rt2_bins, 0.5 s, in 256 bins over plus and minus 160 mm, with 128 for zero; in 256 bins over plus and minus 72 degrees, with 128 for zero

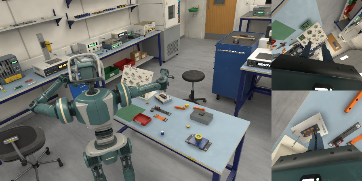R 352 -684 906, 0 0 -100, -100 6 0, 3. L 501 54 1140, 49 -68 -55, 76 3 65, 36. Base. Camera -1157 7 1883, 84 -22 -50, -32 -94 -12

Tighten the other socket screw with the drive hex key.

0 128 128 128 128 128 168 254 128 128 128 128 128 128 172 128 128 128
